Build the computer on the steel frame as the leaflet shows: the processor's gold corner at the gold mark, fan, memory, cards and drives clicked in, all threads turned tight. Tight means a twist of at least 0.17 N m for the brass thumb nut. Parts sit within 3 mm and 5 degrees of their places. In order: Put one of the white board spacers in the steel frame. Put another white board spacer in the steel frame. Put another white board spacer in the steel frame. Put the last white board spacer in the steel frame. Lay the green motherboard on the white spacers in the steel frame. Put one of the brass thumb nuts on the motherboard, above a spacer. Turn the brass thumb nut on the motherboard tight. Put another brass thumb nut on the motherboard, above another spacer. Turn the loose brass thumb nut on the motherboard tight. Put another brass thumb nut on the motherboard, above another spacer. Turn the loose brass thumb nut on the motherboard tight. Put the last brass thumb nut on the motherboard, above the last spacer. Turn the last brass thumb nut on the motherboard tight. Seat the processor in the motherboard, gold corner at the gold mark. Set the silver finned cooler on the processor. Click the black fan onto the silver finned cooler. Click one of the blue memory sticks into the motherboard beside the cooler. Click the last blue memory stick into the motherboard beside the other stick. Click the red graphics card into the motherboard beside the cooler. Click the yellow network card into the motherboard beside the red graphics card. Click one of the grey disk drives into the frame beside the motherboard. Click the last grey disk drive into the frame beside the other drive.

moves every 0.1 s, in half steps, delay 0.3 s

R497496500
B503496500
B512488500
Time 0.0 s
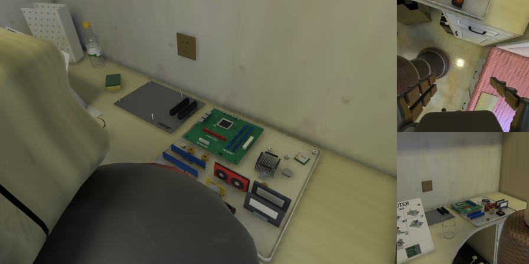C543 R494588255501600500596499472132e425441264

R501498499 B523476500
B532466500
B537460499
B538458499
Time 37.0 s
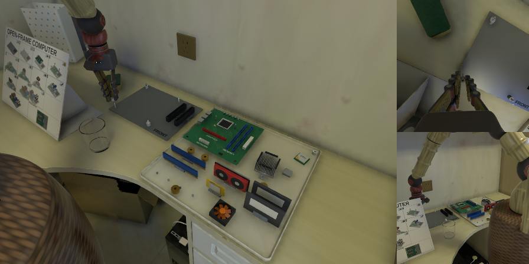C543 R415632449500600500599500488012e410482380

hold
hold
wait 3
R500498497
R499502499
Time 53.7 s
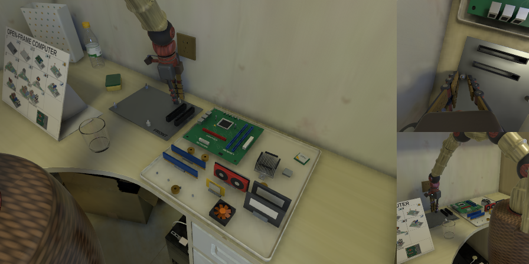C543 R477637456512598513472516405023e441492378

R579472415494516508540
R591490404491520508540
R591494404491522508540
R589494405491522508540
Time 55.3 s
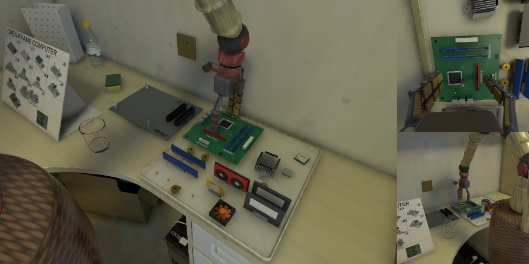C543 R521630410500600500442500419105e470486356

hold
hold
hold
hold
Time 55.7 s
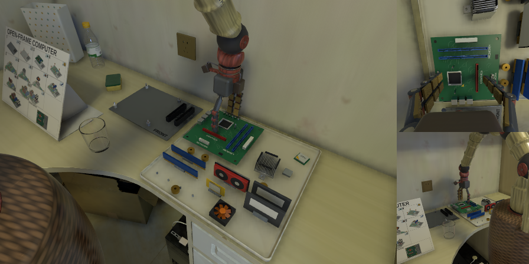C543 R521630410500600500442500419105e470485356

hold
hold
R496494498
hold
hold
R497498500
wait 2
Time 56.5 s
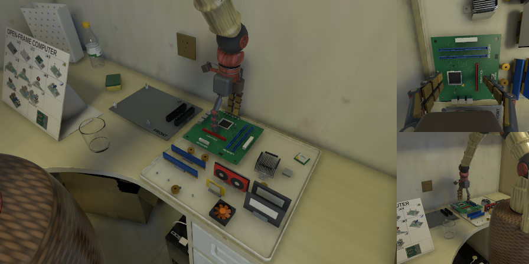C543 R521630410500600500442500419105e470485356

hold
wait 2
R497506500
R496518501
R496526501
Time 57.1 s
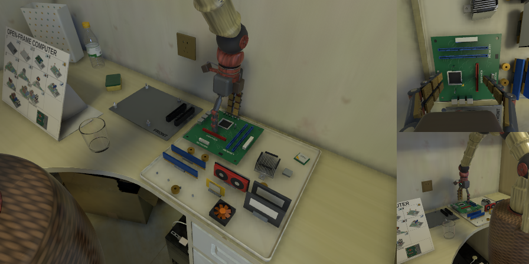C543 R521630410500600500442500419105e470485356

R497524500
R497520500
R497514497500500497484
R499506499
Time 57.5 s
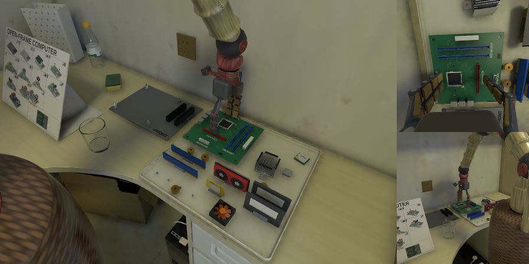C543 R521634410500600500442500419105e471488357

hold
hold
hold
hold
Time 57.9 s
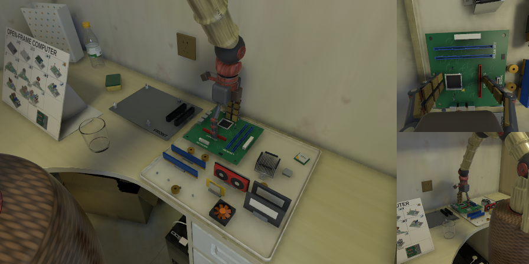C543 R521638410501600500442501419105e471491358

hold
hold
hold
R496478501500500500492
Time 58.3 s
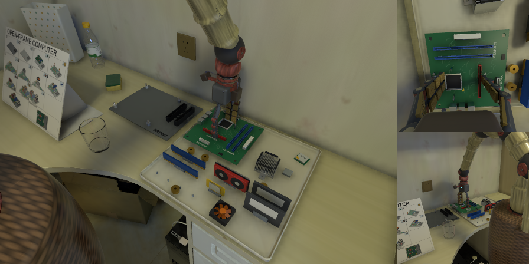C543 R521638410501600500442501419095e471491358

R490458504
R469446520
R443452533
R418468550
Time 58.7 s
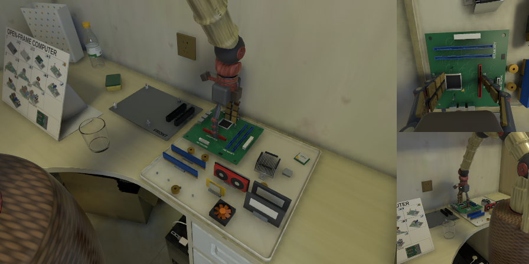C543 R520636411501600500442501419095e470488358

R401482560
R395492566
R395492566
R394492564500500503500
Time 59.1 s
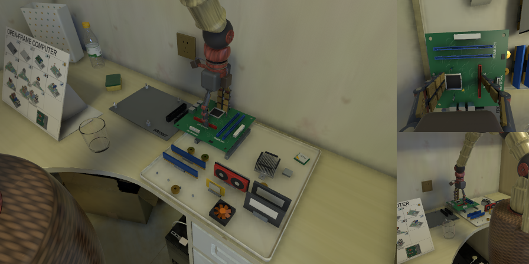C543 R508629419501600500441501419095e460483362

R394490564
R394490564
R394490564
R396492564
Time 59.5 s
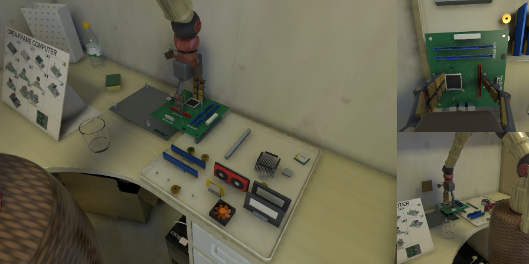C543 R485628433501600500441500419095e448483370

R402492562
R411492554
R423494546
R440506535
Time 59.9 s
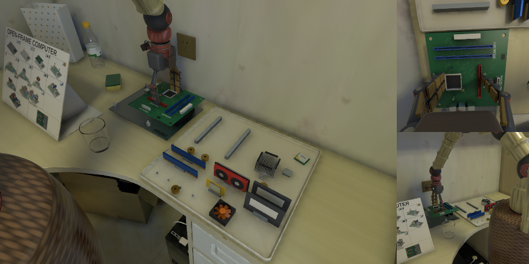C543 R463627447500600499441500419095e436484377

R459518526
R478526512
R493524504
R501512499
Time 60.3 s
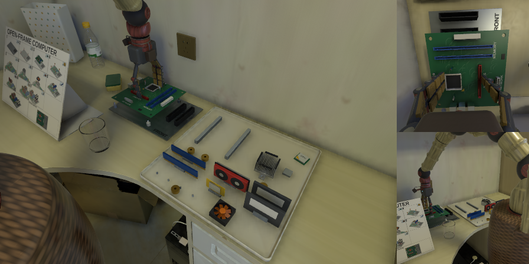C543 R448629457500600500442500419095e428488382

hold
hold
hold
R500494497
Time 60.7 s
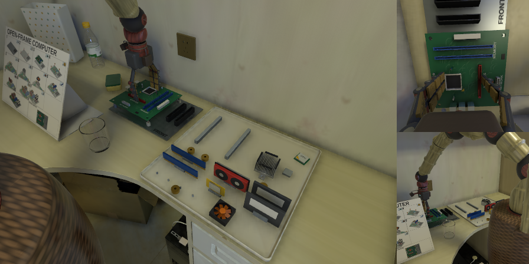C543 R446634458500600500442500419095e428491383

hold
R503494497
R504494496
hold
hold
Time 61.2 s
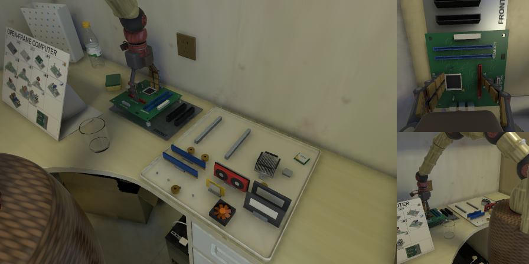C543 R446634458500600500442500419095e428491383

hold
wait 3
R500494497500502500500
R500496497
R499498496
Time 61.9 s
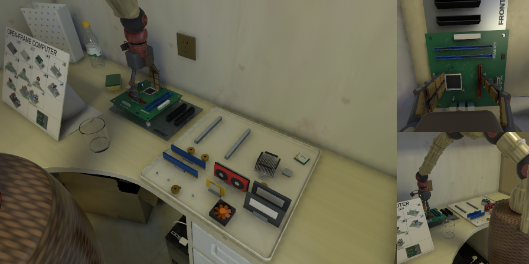C543 R446634458500600500442500419095e428491383

hold
R502498496
R503502497
R502506496
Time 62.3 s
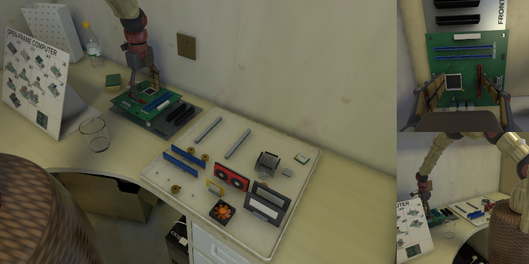C543 R446634457500600500441500419095e428491383

R500506497
R500506497
R500506497
R500506497
